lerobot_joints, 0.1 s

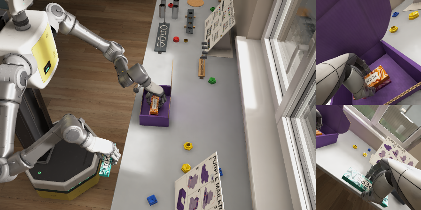R joints 0 57 4 136 44 -82 34, 504 -431 928, 5 0 -100, 100 2 5, 35, tips 14 23 134, 25 74 135, 6 74 135, -11 74 131. L joints 48 16 -52 95 18 -93 66, 663 -5 829, -7 0 -100, -100 -3 7, 38, tips 14 -22 134, 24 -76 136, 6 -76 136, -11 -76 131. Torso joints 692. Base. Camera 769 -1112 2056, -5 67 -74, 99 10 2
{"right_j1.pos": -0.5, "right_j2.pos": 57.3, "right_j3.pos": 4.4, "right_j4.pos": 135.7, "right_j5.pos": 44.4, "right_j6.pos": -82.5, "right_j7.pos": 34.0, "right_grip.pos": 34, "right_thumb_x.pos": 14.0, "right_thumb_y.pos": 22.7, "right_thumb_z.pos": 134.1, "right_index_x.pos": 24.9, "right_index_y.pos": 74.2, "right_index_z.pos": 135.3, "right_middle_x.pos": 6.0, "right_middle_y.pos": 73.8, "right_middle_z.pos": 135.5, "right_ring_x.pos": -11.4, "right_ring_y.pos": 74.5, "right_ring_z.pos": 131.4, "left_j1.pos": 47.7, "left_j2.pos": 16.1, "left_j3.pos": -52.5, "left_j4.pos": 94.8, "left_j5.pos": 18.4, "left_j6.pos": -92.7, "left_j7.pos": 66.2, "left_grip.pos": 37, "left_thumb_x.pos": 13.9, "left_thumb_y.pos": -21.8, "left_thumb_z.pos": 133.9, "left_index_x.pos": 24.3, "left_index_y.pos": -76.0, "left_index_z.pos": 135.5, "left_middle_x.pos": 6.3, "left_middle_y.pos": -76.1, "left_middle_z.pos": 135.8, "left_ring_x.pos": -10.8, "left_ring_y.pos": -75.9, "left_ring_z.pos": 131.3, "t1.pos": 691.7, "forward.pos": 0.0, "left.pos": 0.0, "turn_left.pos": 0.0}

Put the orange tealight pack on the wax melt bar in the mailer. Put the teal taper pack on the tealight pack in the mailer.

{"right_j1.pos": 8.1, "right_j2.pos": 54.7, "right_j3.pos": -5.2, "right_j4.pos": 136.5, "right_j5.pos": 39.2, "right_j6.pos": -87.0, "right_j7.pos": 39.9, "right_grip.pos": 20, "right_thumb_x.pos": 11.0, "right_thumb_y.pos": 35.6, "right_thumb_z.pos": 131.6, "right_index_x.pos": 24.6, "right_index_y.pos": 69.2, "right_index_z.pos": 134.3, "right_middle_x.pos": 6.6, "right_middle_y.pos": 68.8, "right_middle_z.pos": 134.2, "right_ring_x.pos": -11.4, "right_ring_y.pos": 73.2, "right_ring_z.pos": 131.1, "left_j1.pos": 47.0, "left_j2.pos": 16.2, "left_j3.pos": -52.8, "left_j4.pos": 94.3, "left_j5.pos": 17.7, "left_j6.pos": -91.5, "left_j7.pos": 66.4, "left_grip.pos": 22, "left_thumb_x.pos": 13.4, "left_thumb_y.pos": -32.3, "left_thumb_z.pos": 131.9, "left_index_x.pos": 24.0, "left_index_y.pos": -70.5, "left_index_z.pos": 134.3, "left_middle_x.pos": 6.1, "left_middle_y.pos": -71.7, "left_middle_z.pos": 134.5, "left_ring_x.pos": -10.9, "left_ring_y.pos": -74.6, "left_ring_z.pos": 131.1, "t1.pos": 691.9, "forward.pos": 0.1, "left.pos": 0.0, "turn_left.pos": 0.0}
